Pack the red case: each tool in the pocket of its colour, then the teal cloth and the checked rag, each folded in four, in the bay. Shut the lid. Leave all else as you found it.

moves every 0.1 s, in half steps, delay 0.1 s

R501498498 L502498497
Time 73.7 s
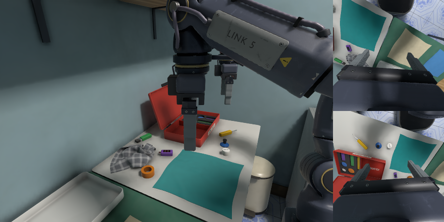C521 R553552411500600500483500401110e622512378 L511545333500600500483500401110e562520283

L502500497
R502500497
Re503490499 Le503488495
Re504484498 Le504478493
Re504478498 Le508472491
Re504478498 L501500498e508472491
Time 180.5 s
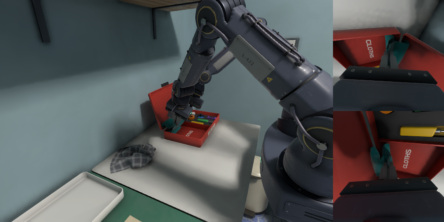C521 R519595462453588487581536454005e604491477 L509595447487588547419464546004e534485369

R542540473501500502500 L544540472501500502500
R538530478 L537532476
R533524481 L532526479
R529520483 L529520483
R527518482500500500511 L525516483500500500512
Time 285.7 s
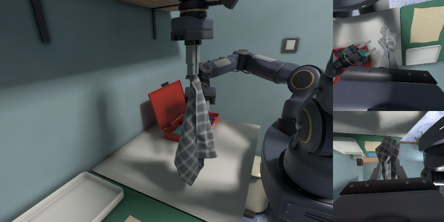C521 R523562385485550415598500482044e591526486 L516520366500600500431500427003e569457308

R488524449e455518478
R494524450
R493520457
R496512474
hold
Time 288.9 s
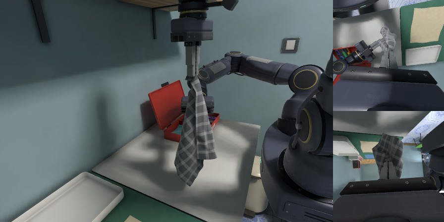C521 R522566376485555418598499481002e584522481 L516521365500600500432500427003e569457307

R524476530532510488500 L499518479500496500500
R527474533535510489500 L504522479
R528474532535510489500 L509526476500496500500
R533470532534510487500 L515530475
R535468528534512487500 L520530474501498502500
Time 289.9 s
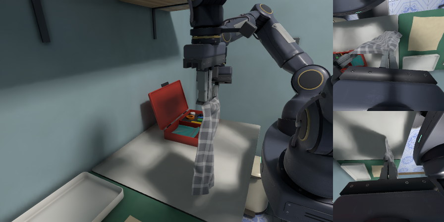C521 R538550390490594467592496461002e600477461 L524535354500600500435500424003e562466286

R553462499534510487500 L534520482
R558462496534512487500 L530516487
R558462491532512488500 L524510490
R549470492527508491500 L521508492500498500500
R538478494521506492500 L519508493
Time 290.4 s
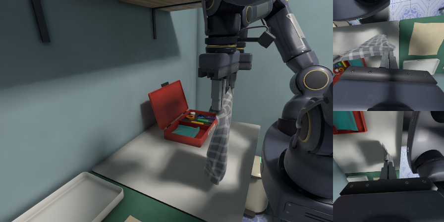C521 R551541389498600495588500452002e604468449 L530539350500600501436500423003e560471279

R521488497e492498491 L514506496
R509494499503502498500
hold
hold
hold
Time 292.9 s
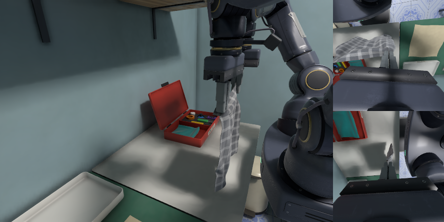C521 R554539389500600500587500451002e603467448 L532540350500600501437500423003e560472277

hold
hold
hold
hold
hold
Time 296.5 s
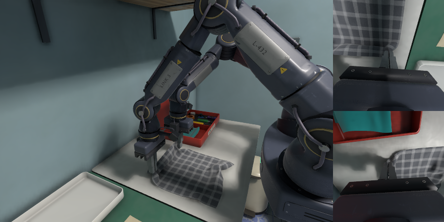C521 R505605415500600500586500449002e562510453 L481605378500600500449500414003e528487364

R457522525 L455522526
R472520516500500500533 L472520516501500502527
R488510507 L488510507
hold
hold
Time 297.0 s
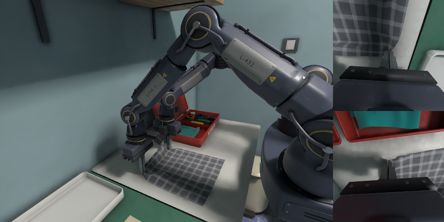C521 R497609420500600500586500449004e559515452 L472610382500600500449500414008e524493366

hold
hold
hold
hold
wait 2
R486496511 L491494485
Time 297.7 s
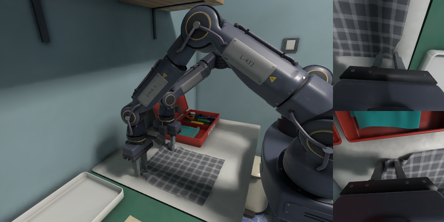C521 R497609420500600500586500449035e559515452 L472610382500600500449500414030e524493366

R470490520 L483486471
R474462515e499502498 L485460471
R490436503e507480500 L500434484e521464488
R503424498e513466502 L510426494
R510438497500500500505 L511440496500502500510
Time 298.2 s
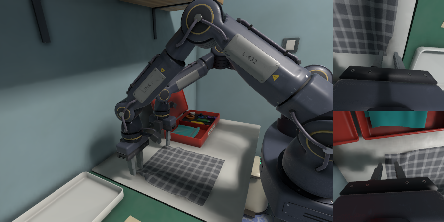C521 R492601422500600500586500449035e560512451 L470601378500600501449500414030e527487362

R510462494 L511466496499510498500
R514486492 L513488495499518498500
R517500490 L518500494500528500500
R518500492 L521500492501536502500
R518498492 L524500490500540500500
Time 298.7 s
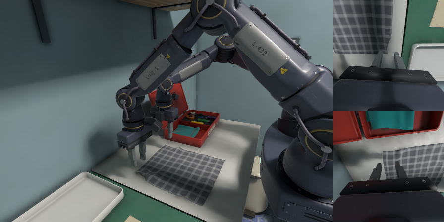C521 R495595420500600500586500449040e562508452 L473595376500600501437500423040e529482358

R520500491 L524498490500540500500
R523500489 L524500490498540501500
R529500485 L524500490498538501500
R530500484 L525500492500538500500
R530500484 L523500491500538500500
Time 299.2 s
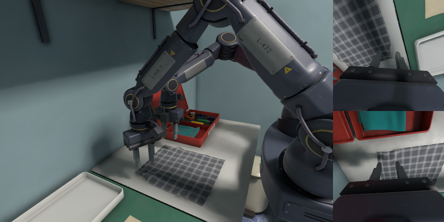C521 R502595417500600500586500449040e564505453 L480595374500600500412500452040e530479354

R530500484 L524500490500540500500
R532500483 L524500490500540500500
R532500483 L524498490500540500500
R530500484e508494505 L524500490500540500500
R530500484e506494503 L524500490500540500500
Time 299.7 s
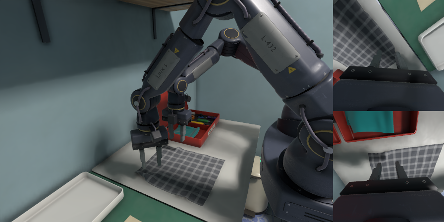C521 R509595414500600500586500449040e567502454 L485595372500600500401500483040e530476348

R529500483e505494501 L524500490500538500500
R529498483e504490500 L525498492500538500500
R529498485e504492500 L523498491500538500500
R525500487e504492500 L524500490500540500500
R520502491e502496499 L524502490500540500500
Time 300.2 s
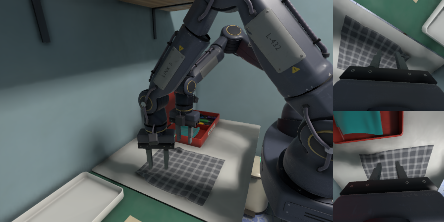C521 R516595410500600500586500449040e569499454 L490596370500600500402500518040e531474344

R517500493e502496499 L523500491501538502500
R517498493e502498499 L524500490500538500500
R514498492e502498499 L519498493500532500500
R514498492e502498499 L516498495500524500500
R511500496e500498500 L510500497500512500500
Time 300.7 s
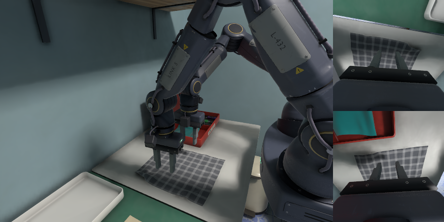C521 R519596408500600500586500449040e569498454 L496596368500600500412500548040e531473340

Re500500500 L506500499500504500500
L502498499
hold
hold
hold
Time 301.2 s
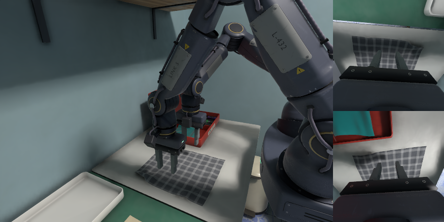C521 R520596407500600500586500449040e570497454 L496596367500600500414500551040e531472340

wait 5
R502524499 L502524499
R500550500 L502550499
R500562500 L501562497
R500556500 L501556497
R502546499 L503544498
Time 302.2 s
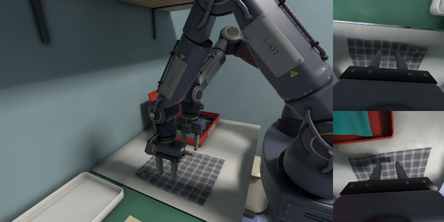C521 R520607407500600500586499449040e565503453 L496607367500600500414500551040e525479344

R503532501e487524501 L502530499
R503516501e492516502 L502516499
Re497508502
hold
R503504501500500500490 L503504501500500500490
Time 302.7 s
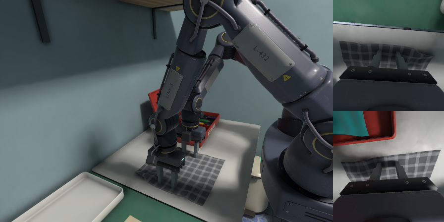C521 R520611407500600500586500449040e564506453 L496611367500600500414500551040e523481346

R503504501500500500490 L503504501500500500490
R503504501500500500490 L502504499500500500490
R503504501500500500490
R503504501500500500490 L502504499500500500490
R503504501502500499490 L502504499500500500490
R503504501502500499490 L502504499500500500490
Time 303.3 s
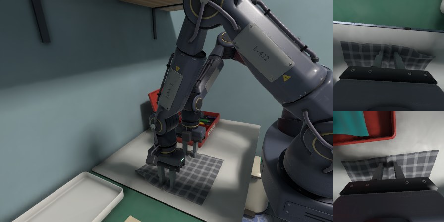C521 R520611407500600500586500449021e564506452 L496611367500600500414500550030e523481346

R503504501500500500490 L503504498500500500490
R503504501500500500490 L503504498500500500490
R503504501500500500490 L503504498500500500490
R503504501500500500494 L502504499500500500494
R504504500500500500494 L502504499500500500495
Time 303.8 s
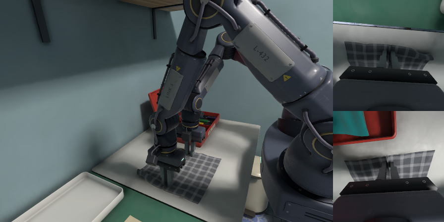C521 R520611407500600500586500449011e564505452 L496611367500600500414500551005e523481346

R504504500500500500494 L502504499500500500495
hold
hold
hold
hold
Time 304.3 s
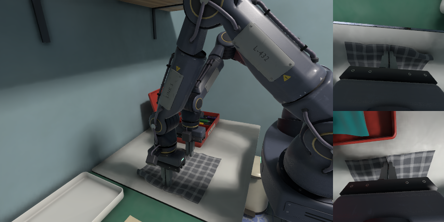C521 R520611407499600500586501449003e564505452 L496611367500600500414500551002e523481346

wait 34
R503502501 L502502499
R503500501 L502500499
R503496501 L502496499
R504494500 L503492498
R503494498
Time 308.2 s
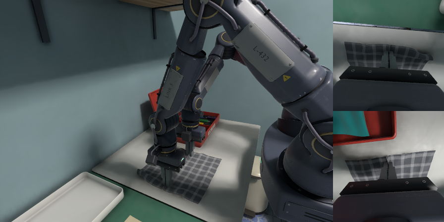C521 R520610408500600500586500449003e564505453 L496610367500600500414500551002e523481346

R502496499 L503496501
hold
hold
R503470501 L502470499e517482493
R502438499 L502438499e533464478
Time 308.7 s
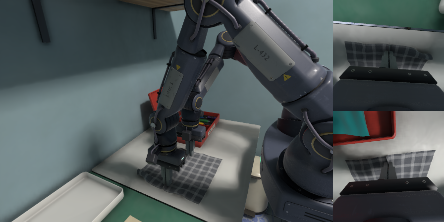C521 R520606408500600500586500449003e565504453 L496606367500600500414500551002e525479345

R502406499 L504406500e549448462
R502392499 L503392501e556446453
R499380498 L499380498e560448448
R495388496500498500500 L497386495499498498500e554458450
R478408494500488500500 L496408486499488498500e544470456
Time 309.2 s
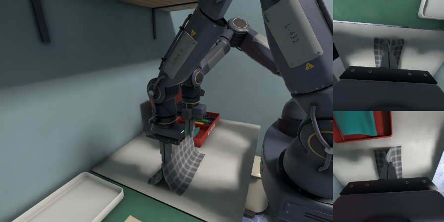C521 R519581407499600500586501450003e574491453 L496581367500600500413499550002e539466333

R461440493499476498500 L496440477500476500500e528482469
R446466495499466498500 L494466471500466500500e520488479
R442482492500462500500 L498482469500462500500
R438492490501460502500 L501492469500460500500
R435494485501460502500 L502494471500458500500
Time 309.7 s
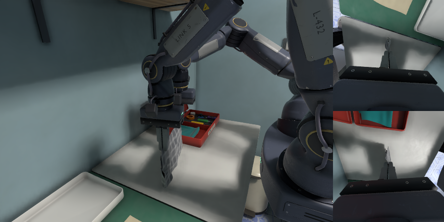C521 R506572405500600500597500476003e568495449 L495572360500600500403500524002e545462327

R433496484500460500500 L500496472499458498500
R433498481500460500500 L499496475499460498500
R432498480501460502500 L498496478500460500500
R436498478501460502500 L500498481500462500500
R448504479501462502500 L508504486500464500500
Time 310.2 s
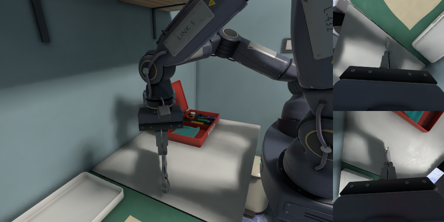C521 R489571400501600500599499511003e557505437 L494572354500600500401500489002e547462325

R465512484501466502500 L517512493500468500500
R500526496501480502500 L531526501498480501500
R529538506e509508534 L544538507
R548544514 L549544513
R552544513 L552544513
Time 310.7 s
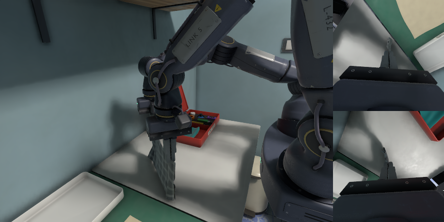C521 R489579399500600501596500527003e556509438 L502579354500600499404500473002e547462328

R552544513 L552544513
R552544513 L552544513
R552544513 L550544514
R552544513 L552544513
R552546513 L552544513
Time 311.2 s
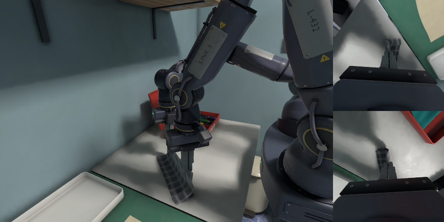C521 R502591403500600501596500527003e560508448 L514591357500600499404500473002e545463336

R549544513 L551544512
R551544512 L551544512
R552544513 L551544512
R551542512e512512528 L549544513
R549544513e512514528 L549544513
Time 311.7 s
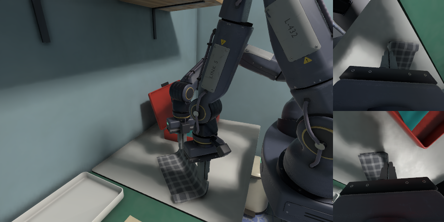C521 R514602406500600501596500527003e564508455 L527603361500600499404500473002e542468348

R547542512 L547540512
R541536511500500500518 L543534510502500499518
R526520505 L526520505
hold
L502500499
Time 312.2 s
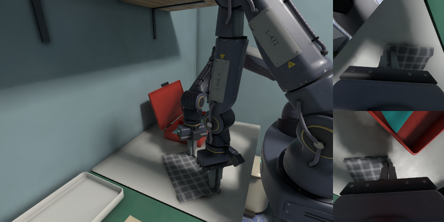C521 R522610408500600501596500527004e566510458 L535610363500600500404500473020e540473357

hold
hold
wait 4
L500500500
hold
hold
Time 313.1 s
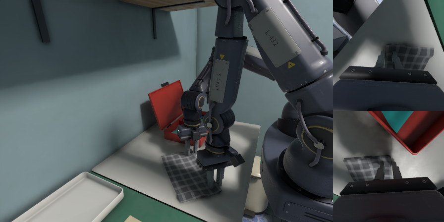C521 R522610408500600501596500527021e566510458 L534610363500600500404500473020e540473357

hold
R516498504 L517498501
R533496508 L532496507
R541490511 L540488509
R536478509 L536478509
R524456505 L525458506
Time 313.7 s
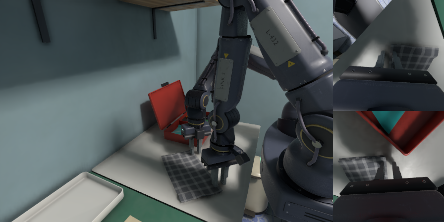C521 R528608410500600501596500526021e569506461 L540608365500600500404500473020e545471359

R514438501 L514440504
R507440500 L507440500
R506454499499502498540 L504454500500502500540e545470457
R501474495497510499540 L495474503502510499540
R499490487495518503540 L485490506503518498540
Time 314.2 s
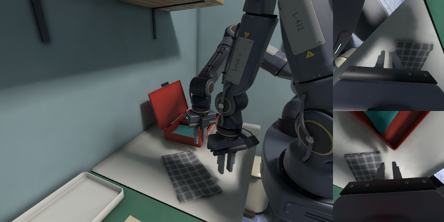C521 R530596410500600500597500525021e575498461 L543596365500600500403500475021e557462348

R498500480493528504539 L475498508505528497538
R498500478493536504500 L469500511507534496500
R497500476491540505500e497498495 L467500515510540497500
R496500474491540505500e498498497 L469500514509540495500
R496500474491538505500 L468498512509540495500
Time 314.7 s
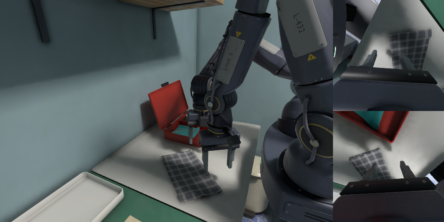C521 R529596406496600494600504497066e575497460 L535596368504600506400504502066e546464341

R496498474491538505500 L466498513509540495500
R497498476491540505500 L468500512510540497500
R498500478491540505500 L470500513510538497500
R497500476491540505500 L470500513509538495500
R497500476491538505500 L468498512509538495500
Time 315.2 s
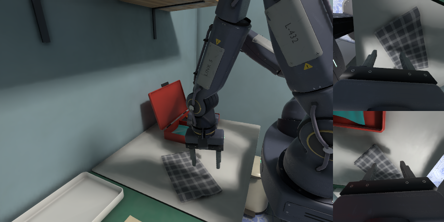C521 R528596399488599490593507463066e574493456 L527596372511599511407507537066e536468333

R496498477491538505500 L468500512509538495500
R497498479491540505500e496488481 L468498512510540497500
R498498478491538505500e495488480 L470500513510538497500
R498500478492538507500e494486474 L470498513509538495500
R496500477492540507500 L469500511509538495500
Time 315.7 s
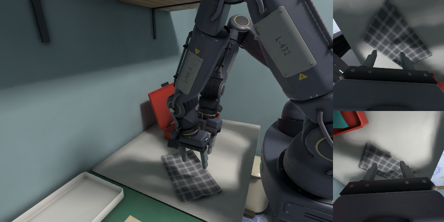C521 R527596394480597488574507433066e573489450 L518596375520597513426506567066e527474329

R496500477491540505500 L469500511509540495500
R497498479491540505500 L469500511510540497500
R498498480491538505500 L469498511510538497500
R498498478491540505500 L468498512509538495500
R499500479491538505500 L469498511507536496500
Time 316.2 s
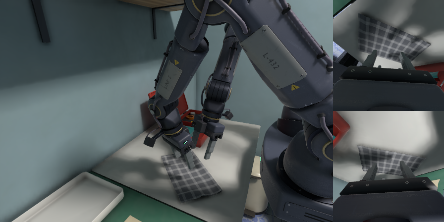C521 R526596388472595489547504412066e572485441 L510596377528595512453503588066e519481326

R499498482493532504500 L476500510505532497500
R499498487495524503500 L482500506506524499500
L493500504503512498500
R501500497498504501500 L498498501
L503498501500500500500
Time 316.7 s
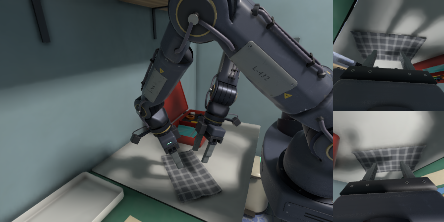C521 R525596385467594491527500404066e571483435 L505596379533594509473500596066e516486327

L503498501
R503498501
hold
hold
R504498502 L503498501
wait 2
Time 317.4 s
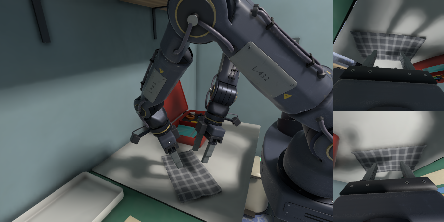C521 R525596385467594491527500404066e572483436 L505596379533594509473500596066e516485327

hold
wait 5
R502524499 L500524500
R502548499e468530489 L497546499
R499558498 L497558499
R499550498 L497550499
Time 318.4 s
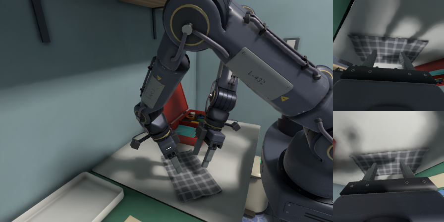C521 R525605385467594491527500404066e567487434 L504605379534594509473500596066e512490329

R502540499 L499540498
R504528500 L501528497
R503514501 L502514499
hold
R503504501 L503502501
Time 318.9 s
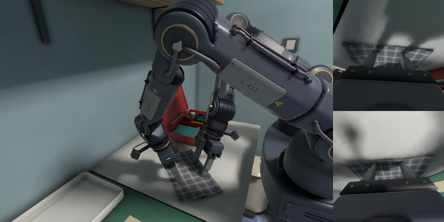C521 R525610384467594491527500404066e563491432 L504610379533594509473500596066e509494330

R503502501500500500490 L503502501500500500490
R503502501500500500490 L503502501500500500490
R503502501500500500490 L503502501501500502490
Le502498508
L503502501500500500490
R503502501502500499490 L503502501500500500490
R503502501502500499490 L503502501500500500490
